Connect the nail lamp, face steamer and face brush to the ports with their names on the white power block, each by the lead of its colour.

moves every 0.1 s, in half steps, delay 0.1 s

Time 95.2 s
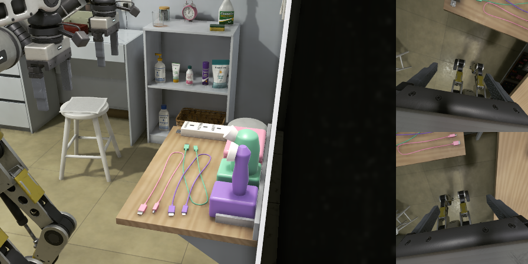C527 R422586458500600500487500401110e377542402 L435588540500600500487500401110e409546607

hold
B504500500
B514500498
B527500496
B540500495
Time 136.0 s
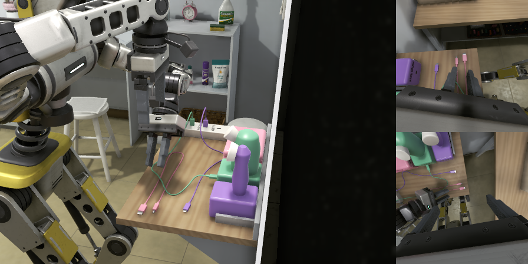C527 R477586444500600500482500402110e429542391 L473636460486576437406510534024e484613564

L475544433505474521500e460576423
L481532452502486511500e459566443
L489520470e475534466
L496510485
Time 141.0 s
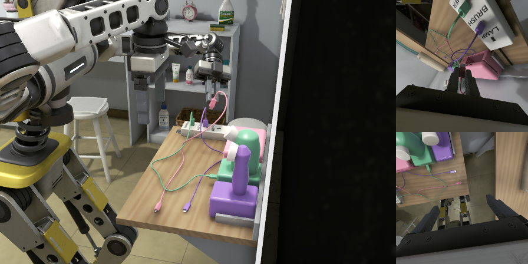C527 R477586444500600500482500402110e429542391 L516620545496565424597521514015e455599618

L531544568499544471500
L520572540498538477500
L507576497498526486500e517524481
L496560465499514492500
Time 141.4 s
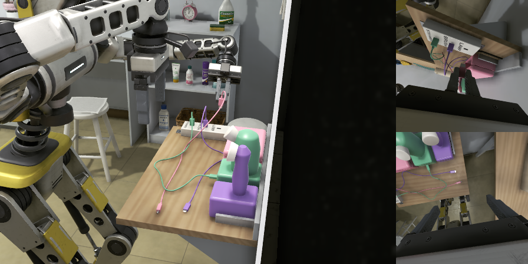C527 R477586444500600500482500402110e429542391 L522631557485564425598503483015e460604613

L493534458501506496500
L493514466
L495504481
L497502491
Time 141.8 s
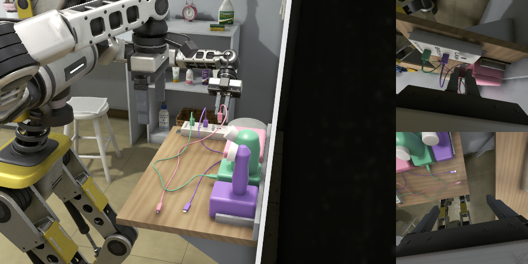C527 R477586444500600500482500402110e429542391 L520637550484565426598500479015e461606612

hold
hold
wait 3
L500506498498502498500
L500514498496502497500
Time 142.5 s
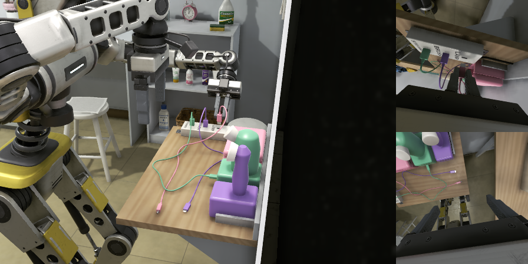C527 R477586444500600500482500402110e429542391 L520638549484565426598500479015e460606611

L500516498
L500514500
L500514500
L500516500
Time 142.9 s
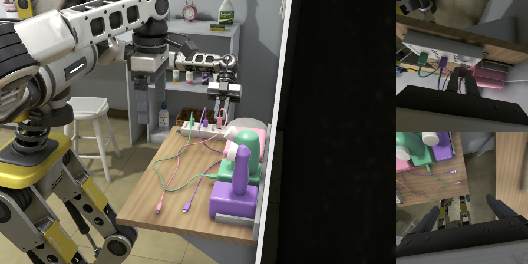C527 R477586444500600500482500402110e429542391 L520641549484564425598499478015e460608611

L500516500
L500518500
L500524498
L500530498
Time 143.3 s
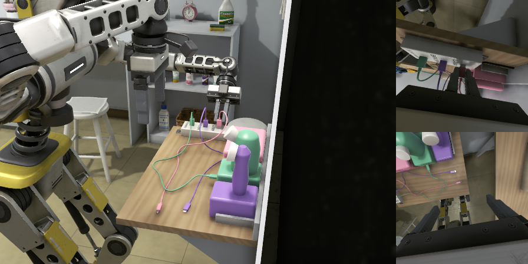C527 R477586444500600500482500402110e429542391 L520643549484563424598498478015e460608611

L500532498
L498530498
L498528498504500499500
hold
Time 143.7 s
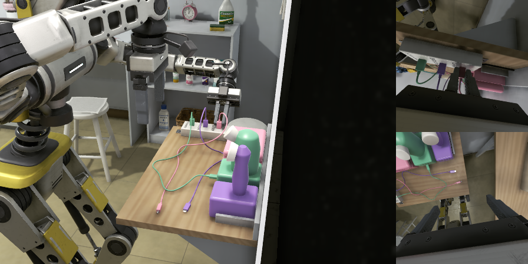C527 R477586444500600500482500402110e429542391 L520644549484562423598498478015e460609610

hold
R504518503498504500460 L500516498
R505538505496512501460 L500504500
R505552505492528501460 L500500500
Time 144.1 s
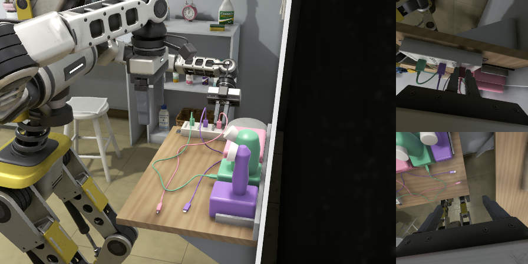C527 R477590445500600499478499403070e430543391 L520644549484563424597498478015e460609611

R503556507486542500460 L502498500502500500512
R501558506482548497465e522486524
R503558507482550497500e526484529 L502496502
R503556505483552495500e529488531 L500482510
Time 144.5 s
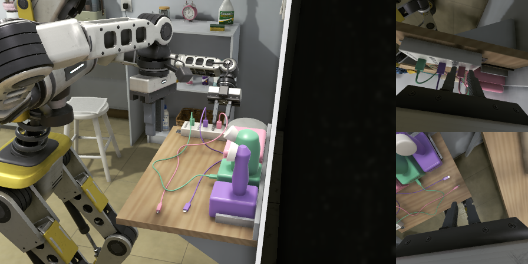C527 R478602446498599487446488416021e435541396 L521643549484564425597499478027e460608611

R501556504481552493500e531490533 L504460523
R501556506481550491500e534492538 L507432534
R501556506482550489500e536496540 L508414538
R501556506482550487500e537498545 L508410536
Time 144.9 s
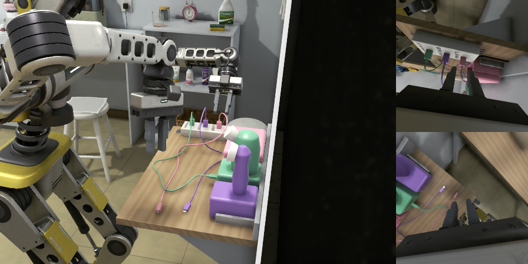C527 R478615447497596473418482445021e443540404 L522630555484564425597498478027e461603612

R503558507482550487500e539500549 L506418527
R503558505480548485500 L503438519
R501556504481548483500 L502462511
R501556504481548481500 L501480506
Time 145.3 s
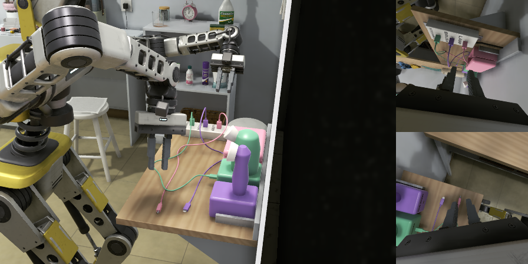C527 R479627448495592461403486481021e452541415 L523616560484564425597499478027e463598613

R501556504481546481500 L500492502
R501556504483538481500e539536535
R500554502488528486500e535546520
R500542500493516491500e523540508
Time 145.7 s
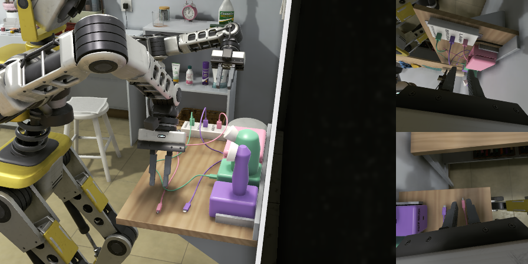C527 R479640449493587451401498510021e460548423 L523615560484564425597499478027e463598613

R500528500e514530500 L500500500
R500516502e507522493
R502508500e504516490
hold
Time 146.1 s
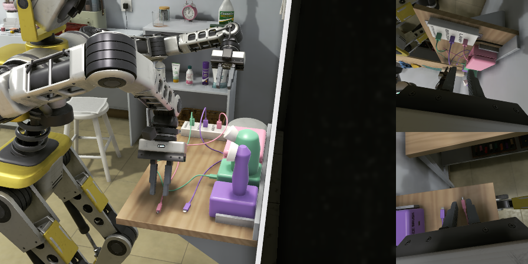C527 R479644449494586450401500513021e462553422 L523615560484564425597499478027e463598613

hold
hold
R500514500500502500500
R500528502
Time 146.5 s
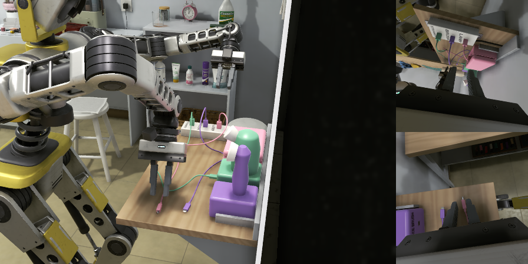C527 R479645449493587450401500513021e463554422 L523615560484564425597499478027e463598613

R502536502
R500534502
R500526500
R500516500e505522493
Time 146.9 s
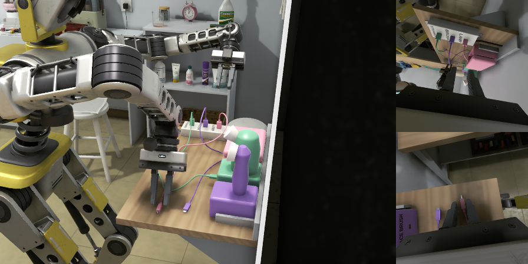C527 R479652449493586450401500514021e465558424 L523615560484564425597499478027e463598613

R500508502e502522486
R500504500500500500479e500516486
hold
hold
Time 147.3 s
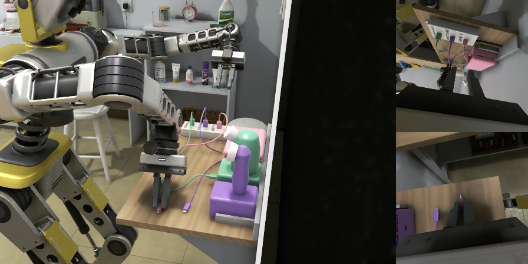C527 R479653449493587450401500514009e465562421 L523615560484564425597499478027e463598613

hold
R502496502
R507482509
R511468520502496500500
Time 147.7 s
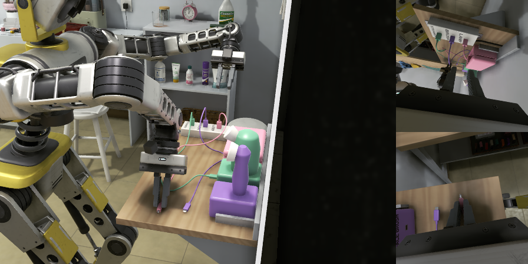C527 R480651450493586450401500513009e465561422 L523615560484564425597499478027e463598613

R520468540508478501500
R530474554512456504500
R531482556512446504500
R530490554512442502500
